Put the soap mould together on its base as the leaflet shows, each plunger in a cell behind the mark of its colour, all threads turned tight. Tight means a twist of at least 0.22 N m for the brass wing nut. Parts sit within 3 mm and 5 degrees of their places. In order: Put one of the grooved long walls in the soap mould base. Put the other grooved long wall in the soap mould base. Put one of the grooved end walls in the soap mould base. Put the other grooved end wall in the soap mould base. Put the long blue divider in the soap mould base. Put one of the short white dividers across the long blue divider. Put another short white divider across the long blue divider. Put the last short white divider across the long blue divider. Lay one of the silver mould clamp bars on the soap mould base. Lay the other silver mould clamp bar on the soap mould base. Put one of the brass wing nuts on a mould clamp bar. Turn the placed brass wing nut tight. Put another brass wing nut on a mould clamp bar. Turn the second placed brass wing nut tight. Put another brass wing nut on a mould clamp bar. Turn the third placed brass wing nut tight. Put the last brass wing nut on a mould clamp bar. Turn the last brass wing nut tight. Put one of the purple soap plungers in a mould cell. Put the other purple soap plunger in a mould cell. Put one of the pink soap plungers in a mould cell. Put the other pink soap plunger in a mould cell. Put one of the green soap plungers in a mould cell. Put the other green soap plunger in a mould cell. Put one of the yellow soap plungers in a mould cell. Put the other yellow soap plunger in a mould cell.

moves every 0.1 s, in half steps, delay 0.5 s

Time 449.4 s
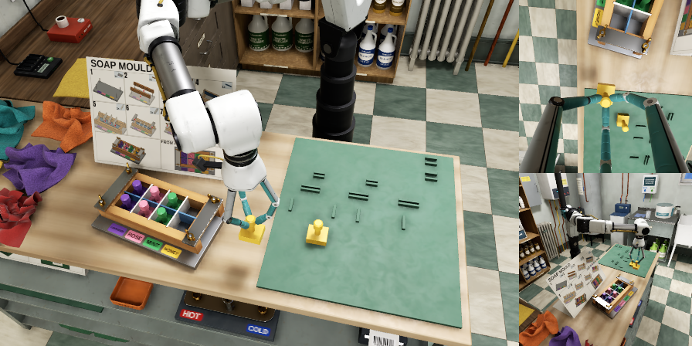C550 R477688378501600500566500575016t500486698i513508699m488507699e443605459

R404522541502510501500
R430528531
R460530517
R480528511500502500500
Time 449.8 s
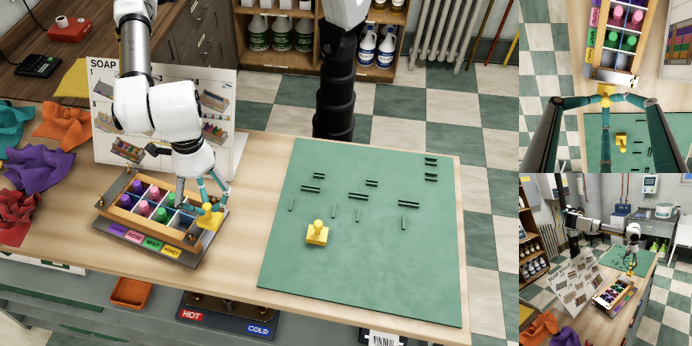C550 R453688387501600501571499570016t500486698i513508699m488507699e437598473

R493522506
R499514502t500518494i473484487m527486487
R501508503
R504504502
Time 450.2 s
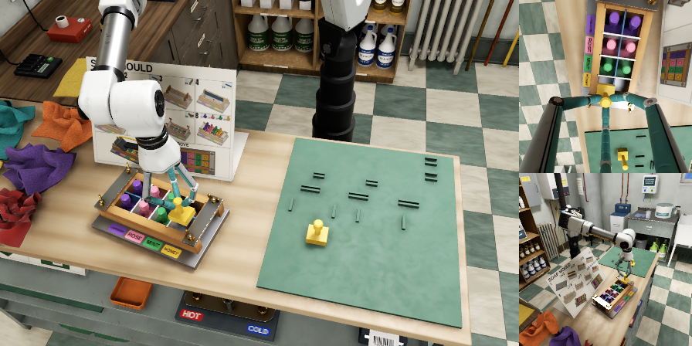C550 R437692394501600501575498566016t500486698i513508699m488507699e434597481

hold
hold
hold
hold
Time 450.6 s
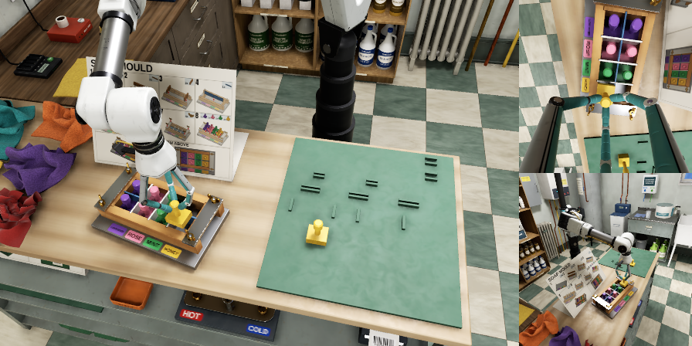C550 R436695394502600501575498566016t500486698i513508698m488507699e433598481

hold
hold
R504498500
hold
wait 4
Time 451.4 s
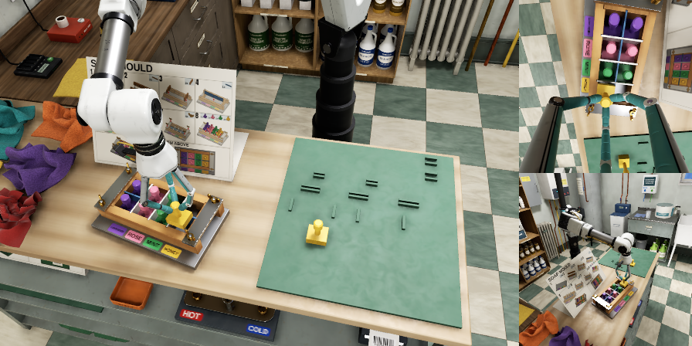C550 R436696394502600501575498566016t500486698i513508698m489507699e433598481

R504502502500498500500
R504506502
R504510502
R501510503
R501512503
R501512503
R502512501
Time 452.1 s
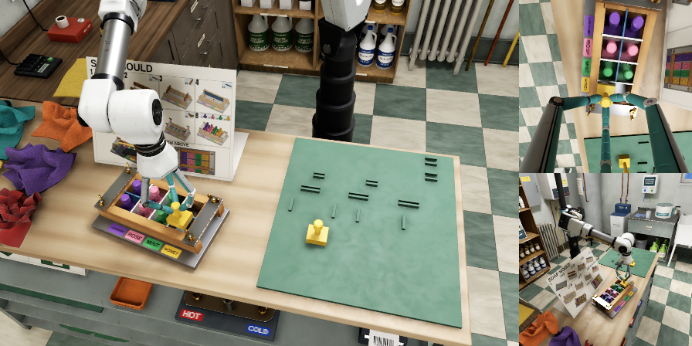C550 R436696394502600501575498566016t500486698i513508698m489507699e433598481

R502512501
R502512501
R503512503
R503512503
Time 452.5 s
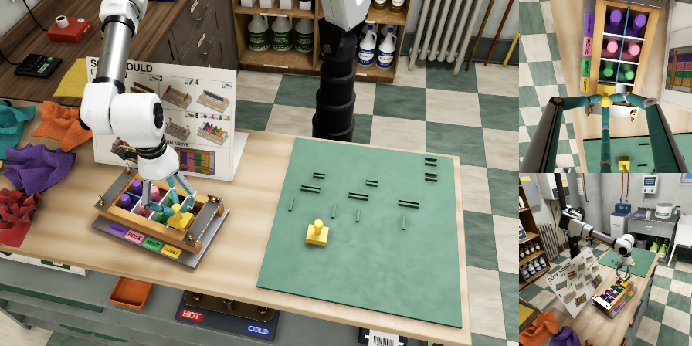C550 R436698394502600501575498567016t500486698i513508698m489507699e433598480

R503512503e498522488
R502512501e499522487
R502512501
R501512503
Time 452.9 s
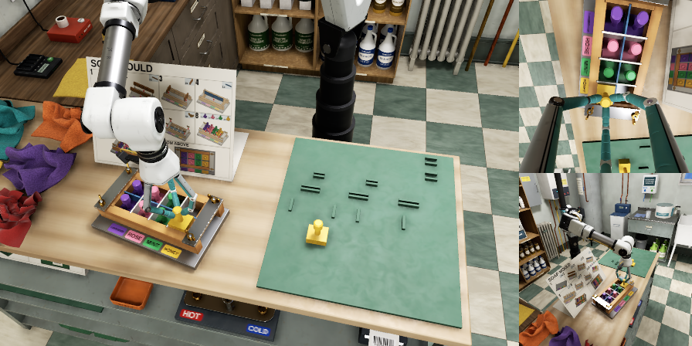C550 R436701394502600501575498567016t500486698i513508698m489508699e434599480

R503512503
R504512502
R504512502
R502512501
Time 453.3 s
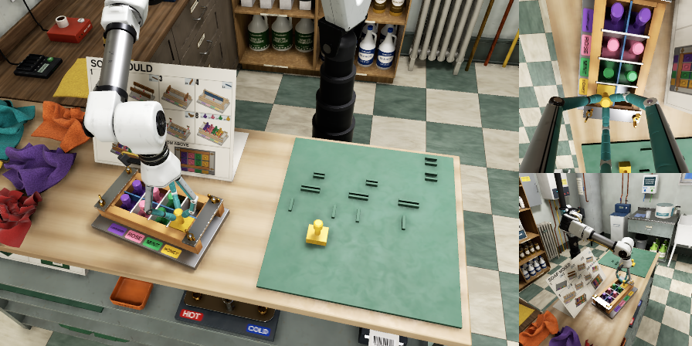C550 R436703394502600501575498567016t500486698i513508698m489508699e433601479

R501512503
R501512503
R503510503
R504510502
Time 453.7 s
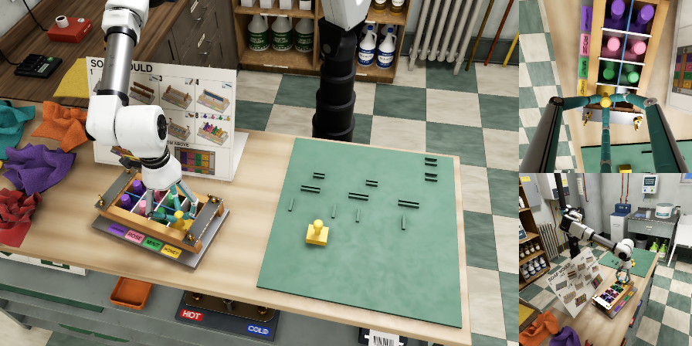C550 R436706394502600501575498567016t500486698i513508698m489507698e433602479

hold
R502496501t500517494i472485487m527486487
hold
hold
